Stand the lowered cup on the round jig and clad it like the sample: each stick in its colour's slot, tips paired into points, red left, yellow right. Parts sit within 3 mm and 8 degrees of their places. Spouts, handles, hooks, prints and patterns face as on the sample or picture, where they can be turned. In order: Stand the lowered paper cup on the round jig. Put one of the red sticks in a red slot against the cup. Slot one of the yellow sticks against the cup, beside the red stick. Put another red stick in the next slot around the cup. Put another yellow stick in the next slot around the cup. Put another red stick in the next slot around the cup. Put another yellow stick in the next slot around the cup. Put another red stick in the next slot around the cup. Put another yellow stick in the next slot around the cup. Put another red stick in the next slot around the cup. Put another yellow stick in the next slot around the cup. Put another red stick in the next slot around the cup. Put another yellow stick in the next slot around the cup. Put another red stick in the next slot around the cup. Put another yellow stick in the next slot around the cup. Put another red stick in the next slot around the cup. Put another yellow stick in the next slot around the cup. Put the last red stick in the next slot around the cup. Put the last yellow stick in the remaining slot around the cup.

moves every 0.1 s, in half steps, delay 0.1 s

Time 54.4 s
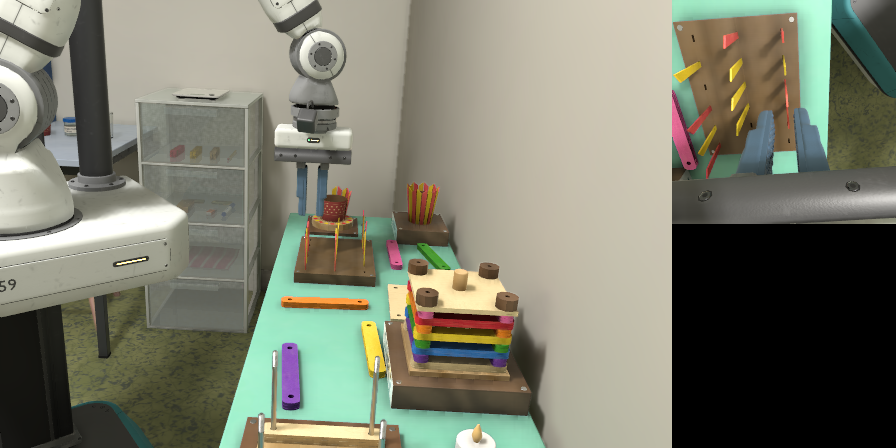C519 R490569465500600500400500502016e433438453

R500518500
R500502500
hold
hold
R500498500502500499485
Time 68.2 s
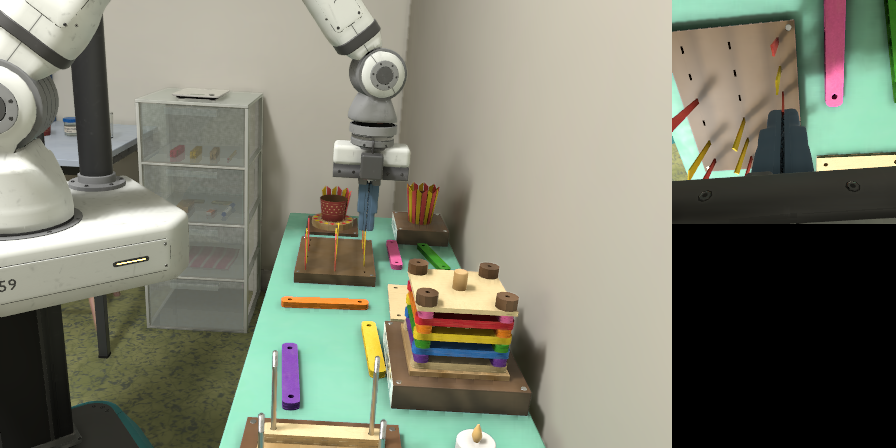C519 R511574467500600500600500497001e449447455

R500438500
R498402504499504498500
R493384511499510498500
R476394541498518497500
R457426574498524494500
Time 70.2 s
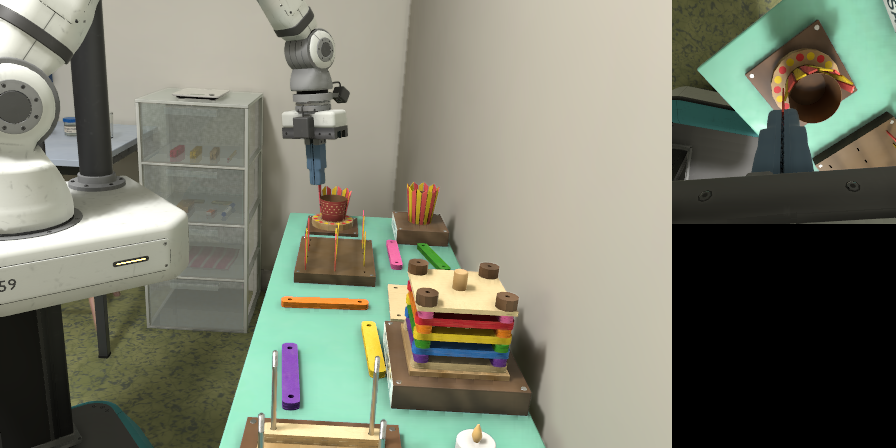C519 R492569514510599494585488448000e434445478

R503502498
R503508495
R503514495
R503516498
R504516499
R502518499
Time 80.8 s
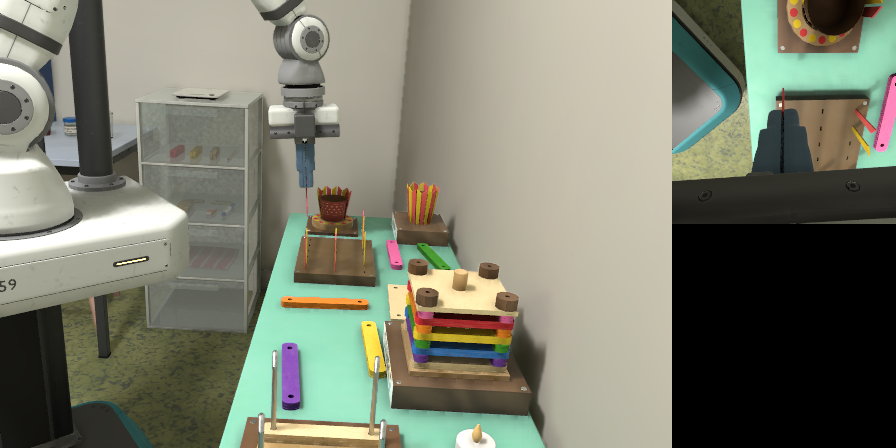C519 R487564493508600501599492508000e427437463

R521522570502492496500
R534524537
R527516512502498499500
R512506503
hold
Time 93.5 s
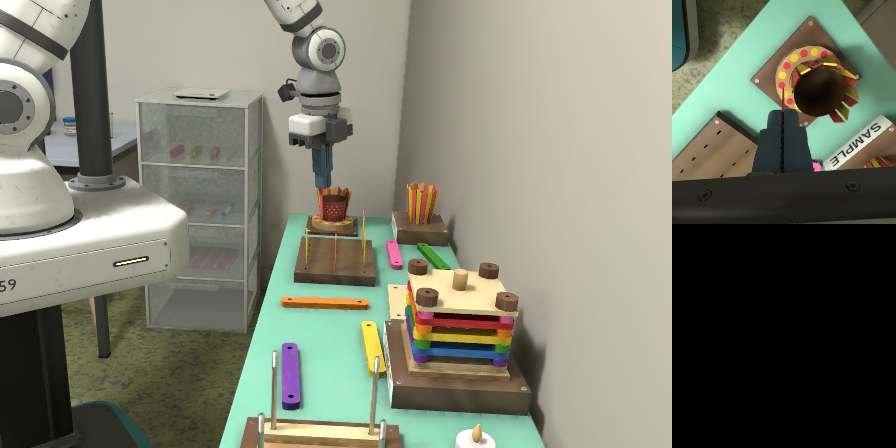C519 R495568504508599509566488574000e435442468

hold
R500500500
hold
R501504502
R502510503
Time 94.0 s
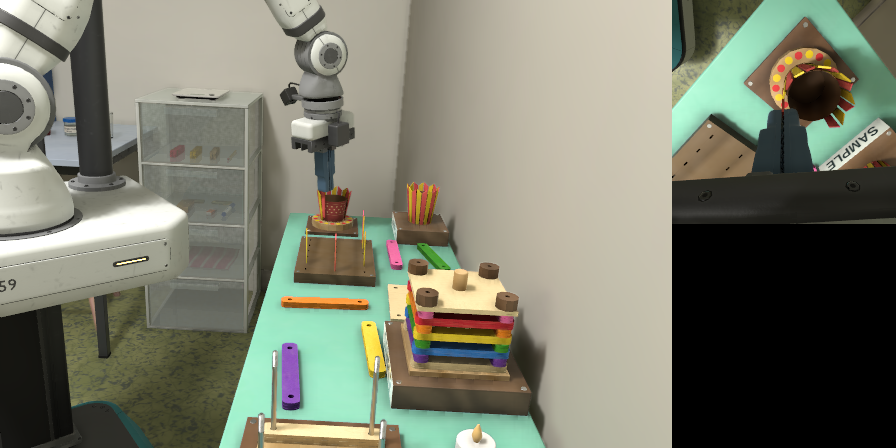C519 R495569504508599509566488574000e436442469

R502516503
R502518503
R502518503
R501516502
R501510502
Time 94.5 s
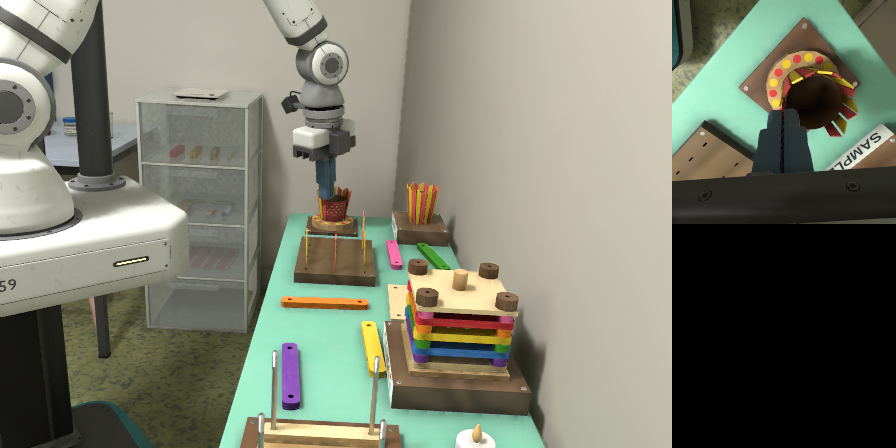C519 R496573505508599509566488574000e438444470

R500504500
hold
hold
R500500500
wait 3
R500500500500500500515
hold
hold
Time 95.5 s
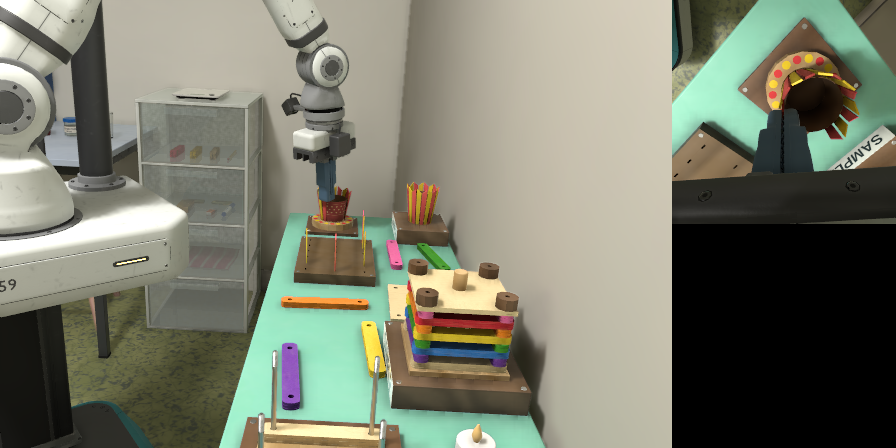C519 R496574505508599509566488574003e439445471

hold
hold
hold
R499490498
R498468494500502500500
R503456478501510502500
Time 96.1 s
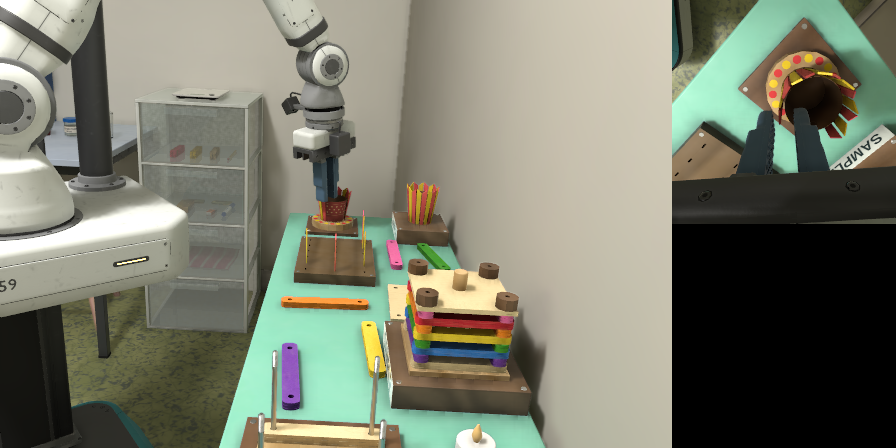C519 R496572505508599509566488574016e438444470

R516466442499530506500
R530484405497550510500
R539494381496564511500
R543494370495570509500
R545496369495574509500
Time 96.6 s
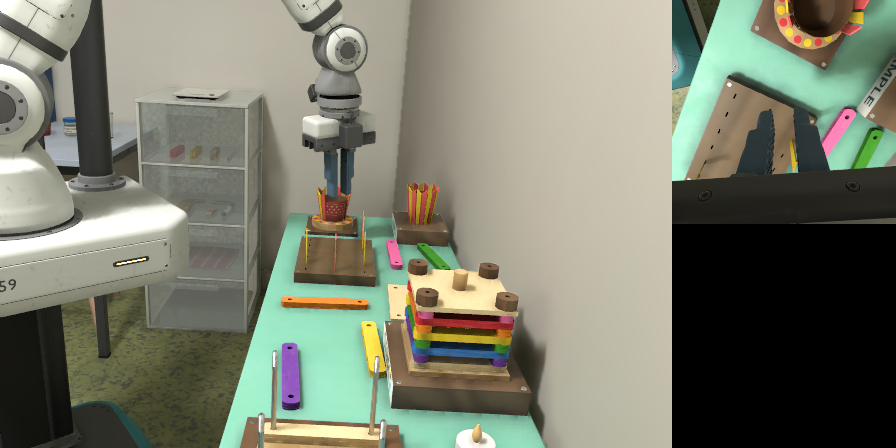C519 R502566485505600506589493546016e437441462

R542498376493570508500
R538508389493558508500
R529522417494542505500
R516542455497522502500
R505544486
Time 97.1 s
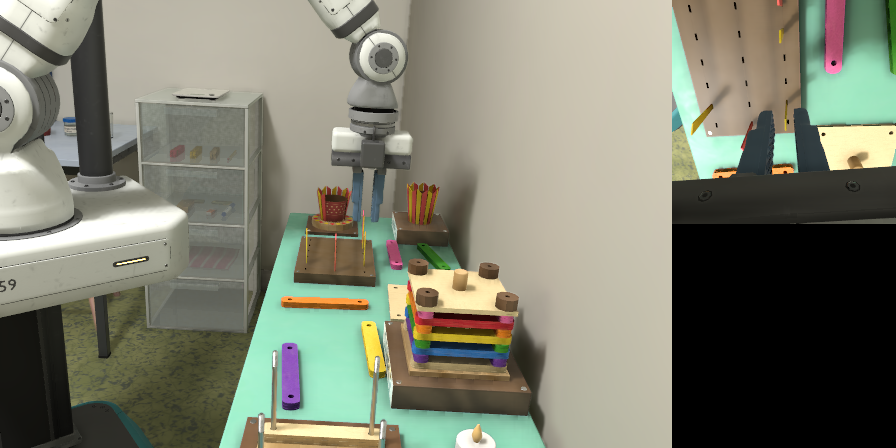C519 R511569458500600500600500498016e445444451

R500528500
R500510500
hold
hold
R501498502500500500485
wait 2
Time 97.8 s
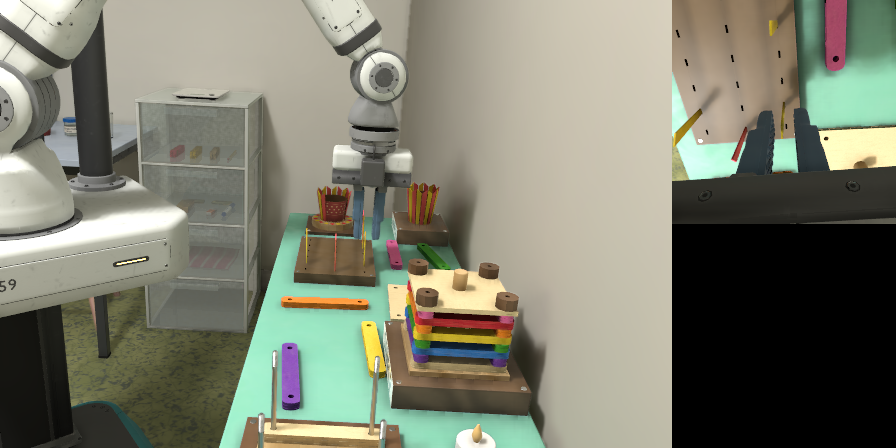C519 R511574458500600500600500497016e448447450

hold
hold
hold
hold
R500478500
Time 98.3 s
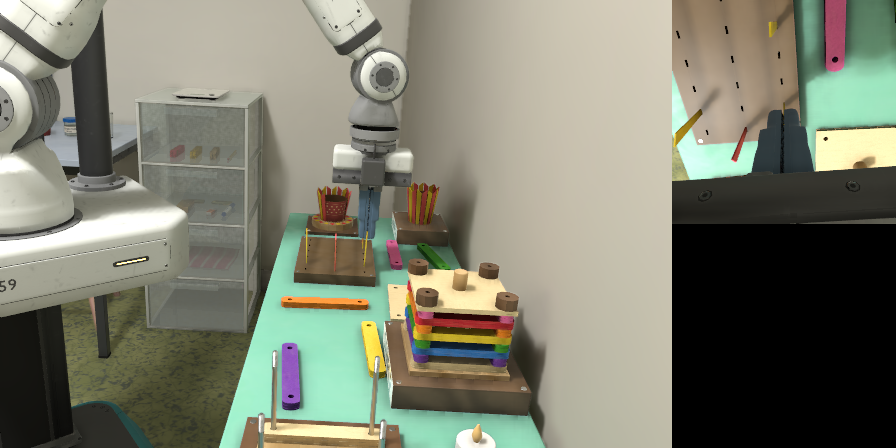C519 R511574458500600500600500497000e448447451

R498452501
R494440512500510500500
R491450527502522499500
R487472545502544499500
R482490555504568499500
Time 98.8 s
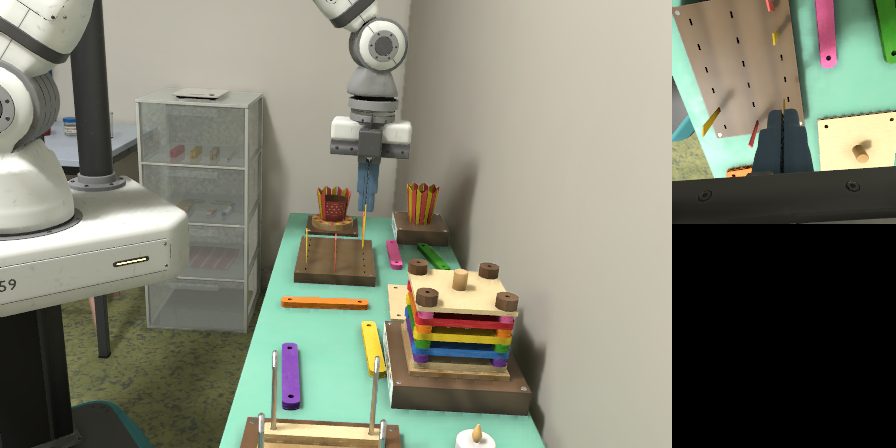C519 R510563461500600501599500487000e442442451

R480502562506584501500
R480504562507592499500
R480504562507594502500
R478506560508594504500
R480506559508594504500
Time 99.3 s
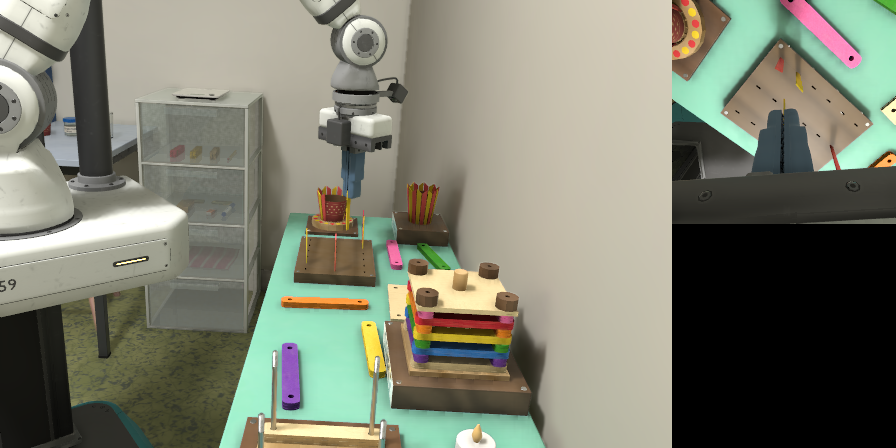C519 R505563477502600505564502423000e439441456

R478506560508594504500
R477504558509594505500
R476506560509594505500
R477506558509582505500
R477506561506566505500
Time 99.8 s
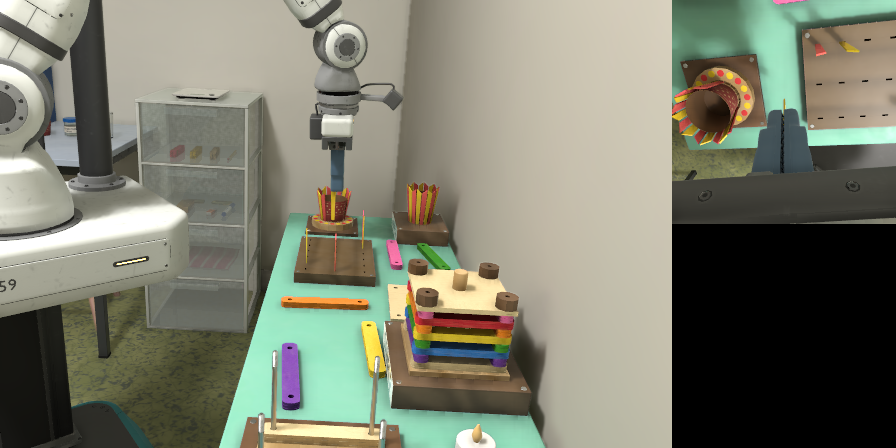C519 R499565492504599510488510401000e436441461

R487514555505542503500
R497524548
R503522530501506502500
hold
hold
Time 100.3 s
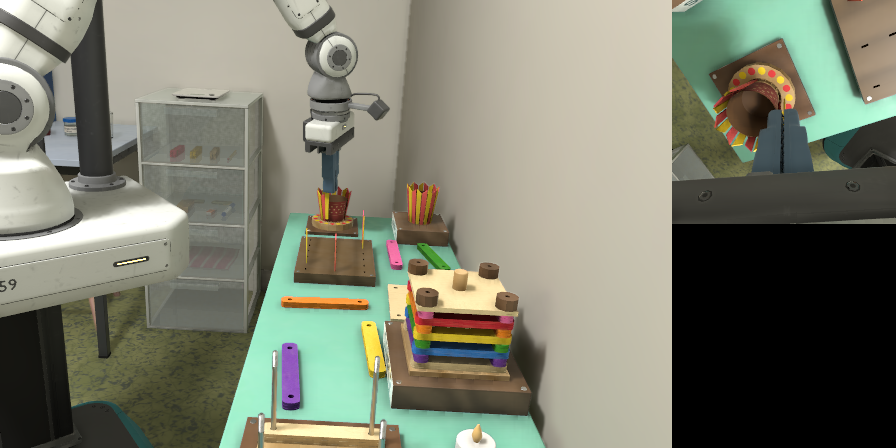C519 R498569503504599511463512408000e438443467

hold
hold
R502504503
R505510506
R505514506
R504516505
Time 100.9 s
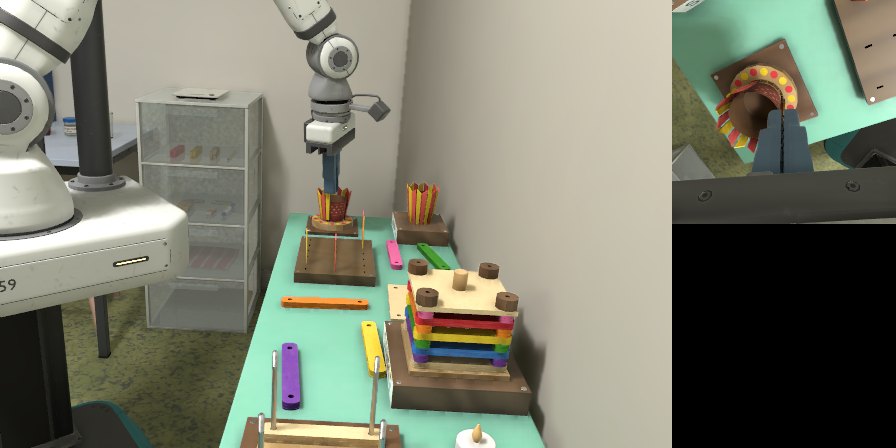C519 R498570503504599511463512408000e439444468

R501518504
R501520502
R501510502
hold
hold
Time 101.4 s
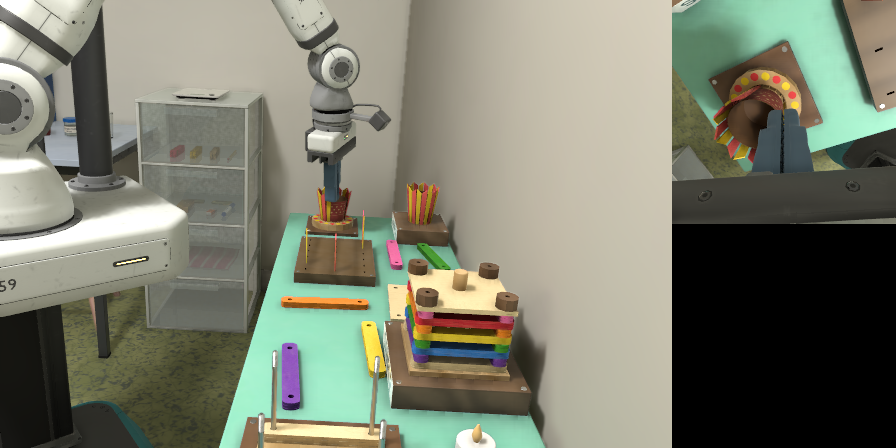C519 R498573504504599512463512408000e441446470

R500500500
hold
hold
hold
R500500500500500500515
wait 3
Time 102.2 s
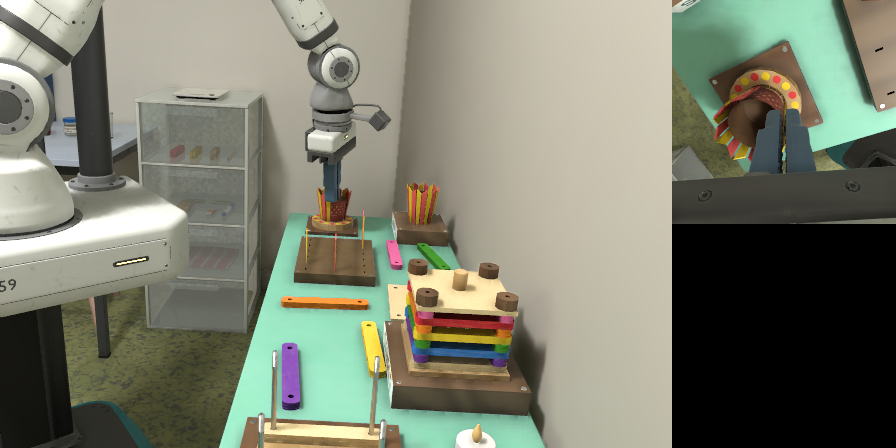C519 R498574504504599512463512408008e441446470

hold
hold
R500492497
R499470496
R498454484499492498500
R499458463498474497500
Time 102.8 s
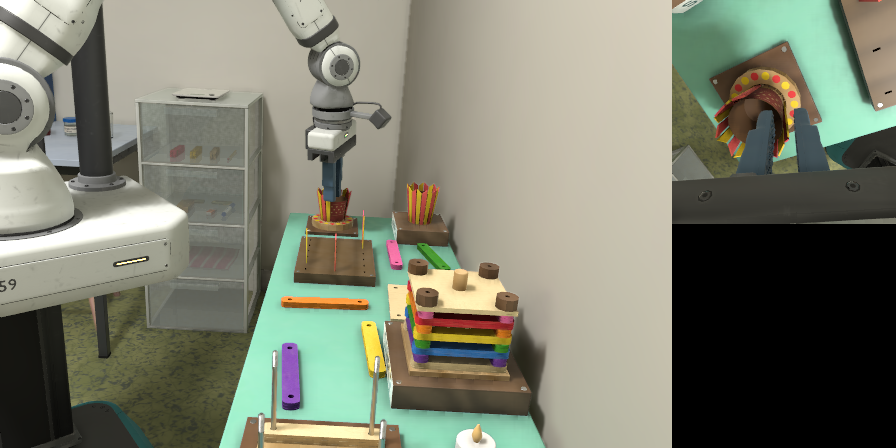C519 R498571504504599512463512408016e440445469

R500476442496452495500
R503492429494430495500
R503500426491414495500
R504504424491406495500
R502504425491404495500
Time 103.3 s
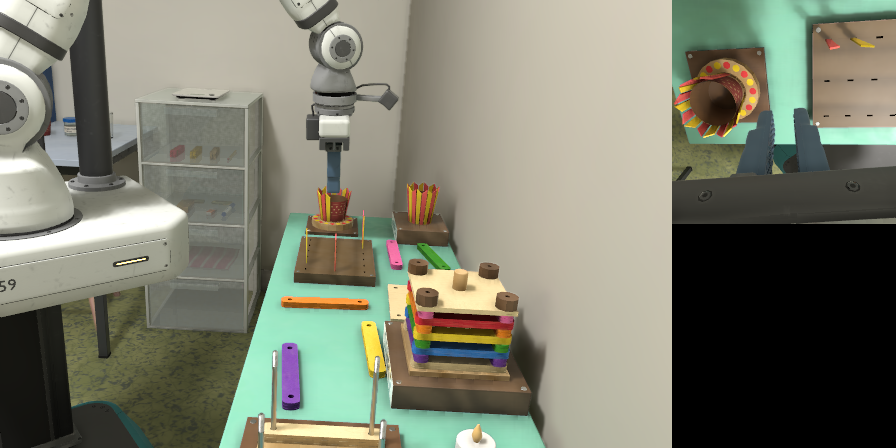C519 R499566490504600509508509401016e436441461

R502502425492404496500
R502502425490404497500
R504504424492404499500
R504504424493406498500
R504504424494408499500
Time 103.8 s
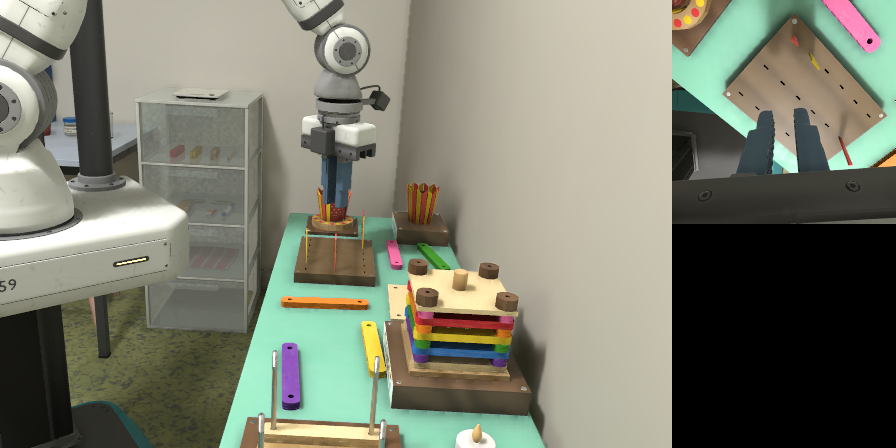C519 R499567471501600504579502439016e437440454

R502504425494418499500
R503508429494440499500
R503516442496464501500
R501534466498484501500
R499540488
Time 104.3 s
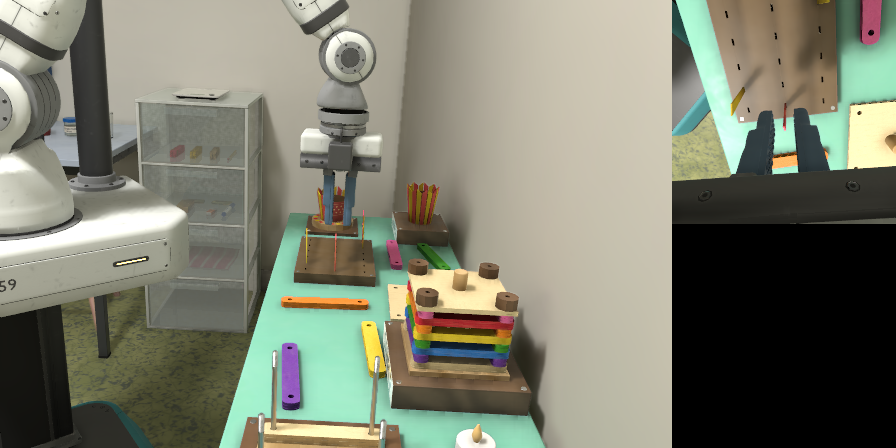C519 R500569453500600501600500495016e438440448

R498526501
R500506503499500498500
hold
R500500500
R500500500500500500485
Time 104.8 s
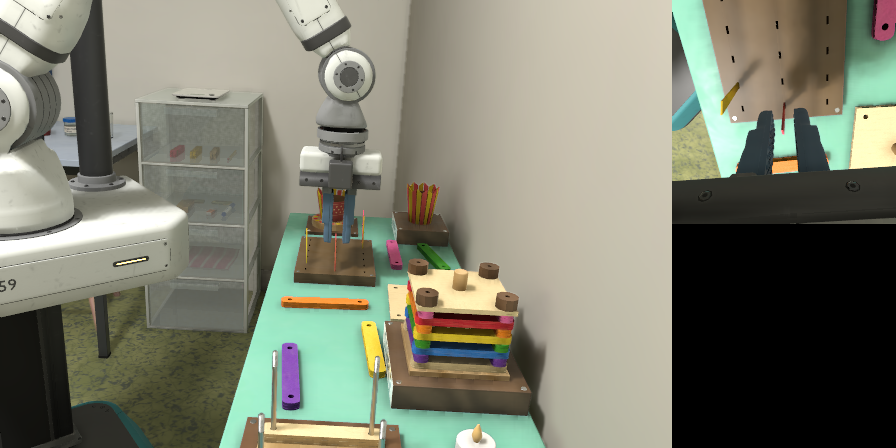C519 R500574452500600500600500497016e442442448

hold
hold
hold
R500498500
R500478500
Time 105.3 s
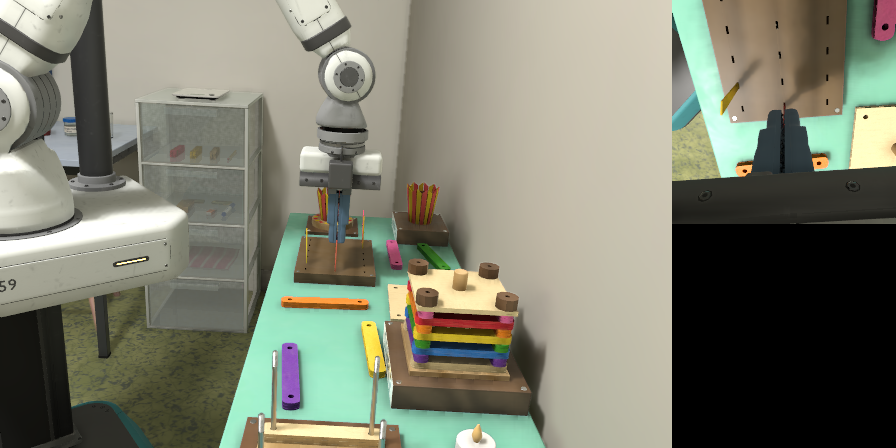C519 R500574452500600500600500497001e442442448

R500454500
R500442516500510500500
R500448536503522500500
R501470560504546502500
R503490572506568501500
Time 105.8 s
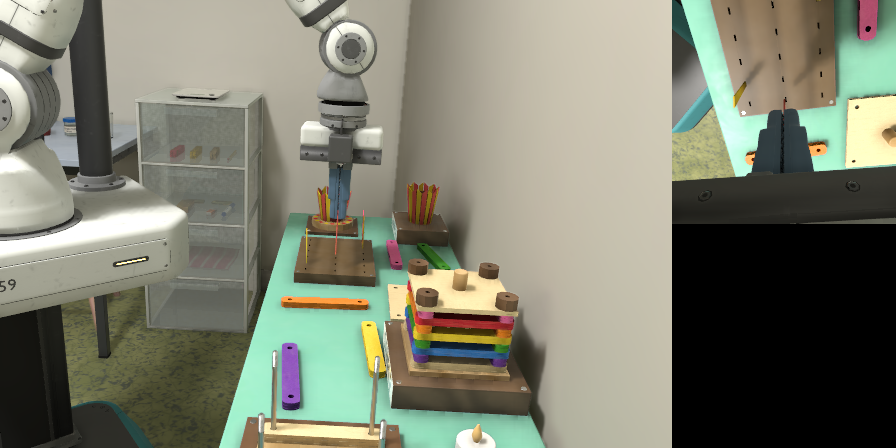C519 R500564455500600501600500490000e435439448

R503504579507584502500
R502506580508590504500
R502506580506590505500
R502508580506590505500
R500508578508590507500
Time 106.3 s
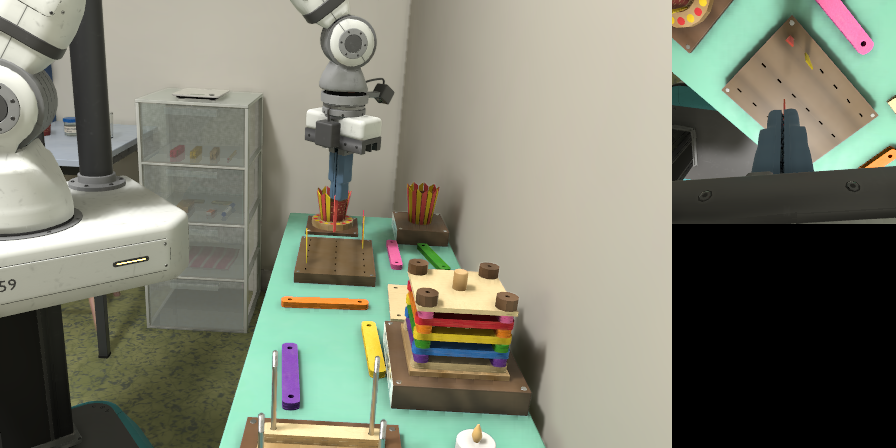C519 R500564474500600506570504429000e436440455

R499508577509590508500
R500510578508580507500
R500516578505568506500
R500518571504544505500
R500518561502522503500
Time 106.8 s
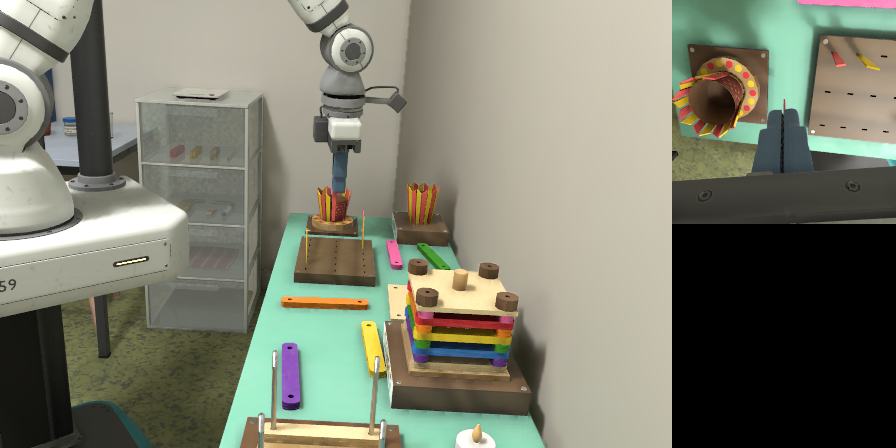C519 R501566494501599511507511401000e439443463

R501510540503506500500
R501504517
hold
hold
hold
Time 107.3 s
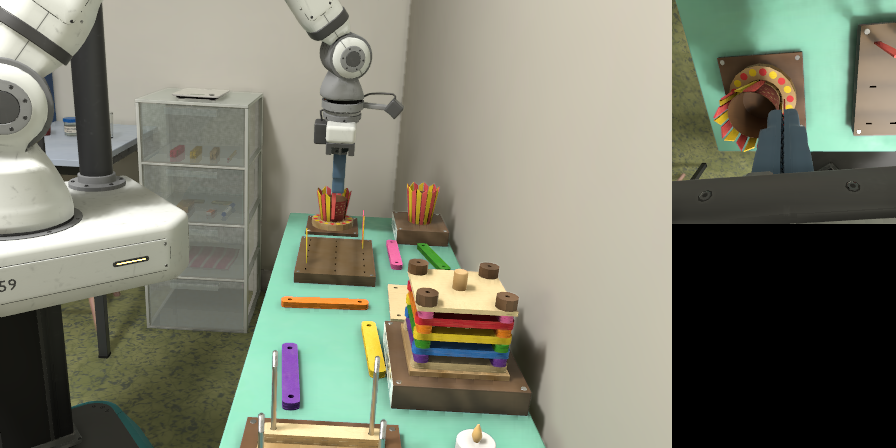C519 R501569503501599513497513401000e441445468

R500504503
R499508508
R499514508
R499516506
R500518503
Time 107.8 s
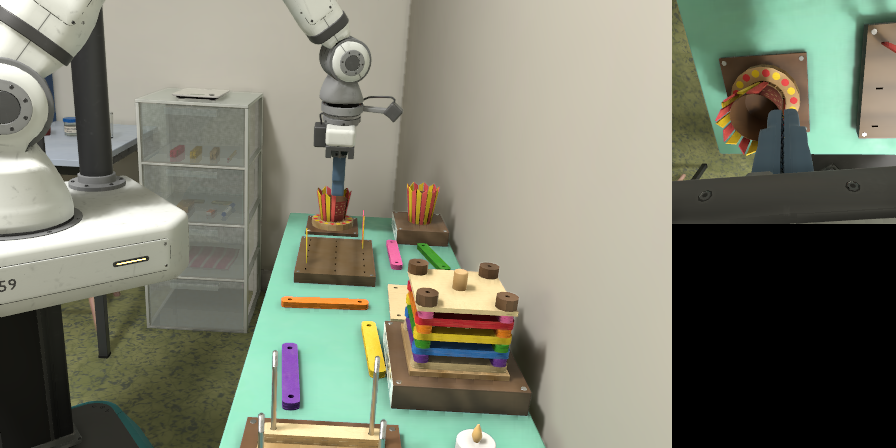C519 R501571504501599513497513401000e442446468

R500518503
R501512502
R500504500
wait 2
R500502500500500500515
hold
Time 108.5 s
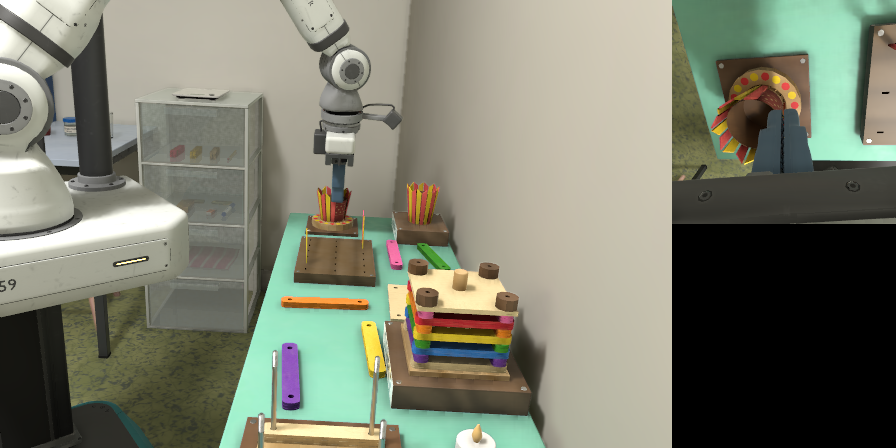C519 R501574504501599513497513401000e444447469

hold
hold
hold
hold
R499486498
R498464494
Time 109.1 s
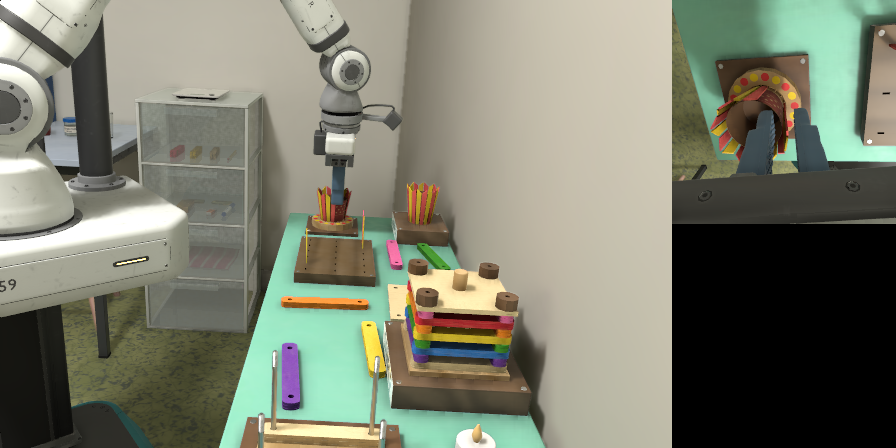C519 R501574504500599513497513401016e444447470

R496456478499488498500
R490470455498468497500
R487488434495446494500
R482498425494426492500
R480500422492414493500
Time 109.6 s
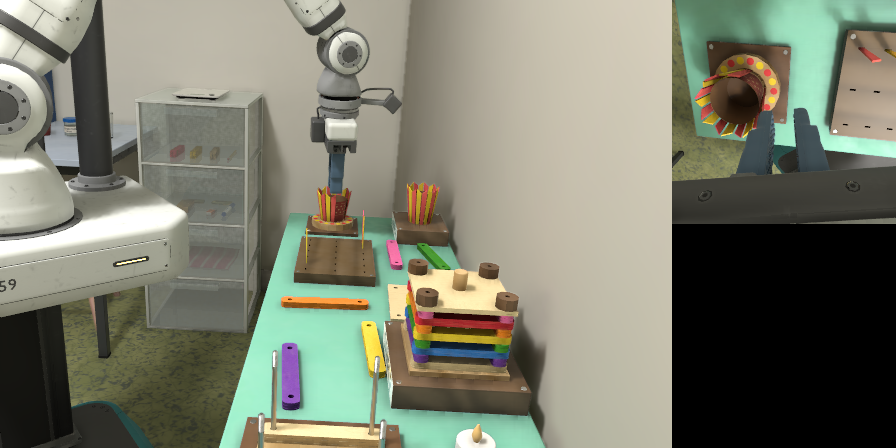C519 R499567496500599511517511402016e438443464

R480500422492408493500
R481500421492408493500
R481500421492408493500
R480502422492408496500
R481500424492410499500
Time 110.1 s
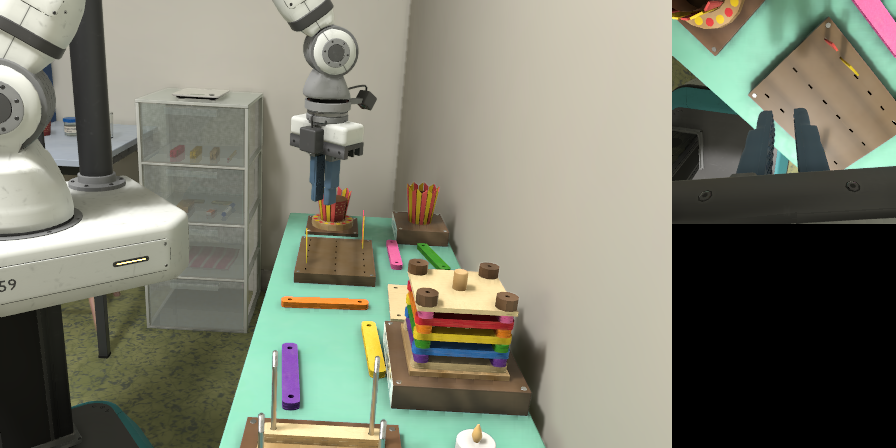C519 R494567477500600505581503442016e434439456

R482504425492422499500
R483508430494444499500
R488520449497468500500
R493534475
R498536494
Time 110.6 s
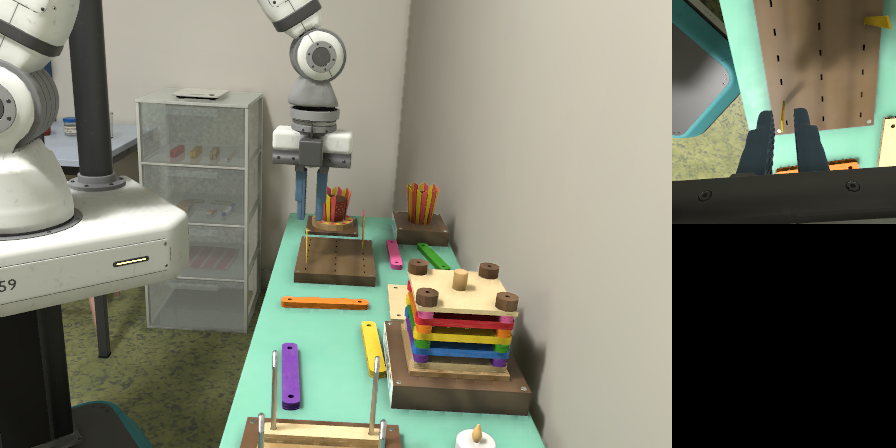C519 R489569459500600501600500495016e433437450

R500522500500500500500
hold
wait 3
R498500501
hold
hold
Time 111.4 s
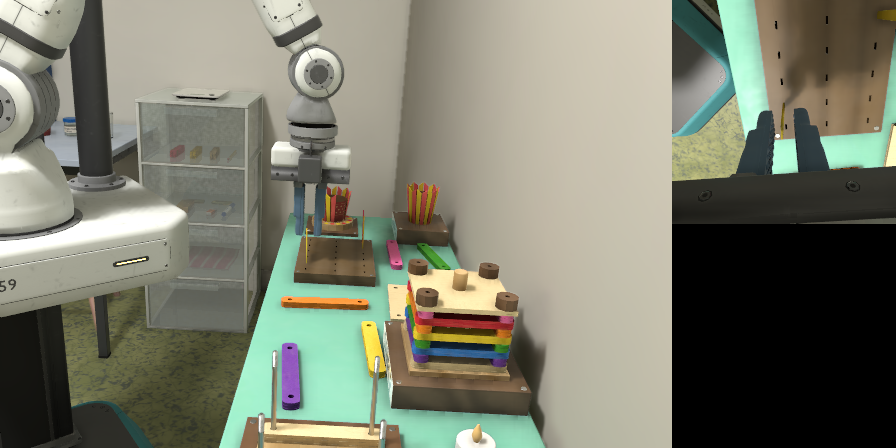C519 R489574458500600500600500497016e436439450

hold
R500498500500500500485
hold
hold
hold
R500484500
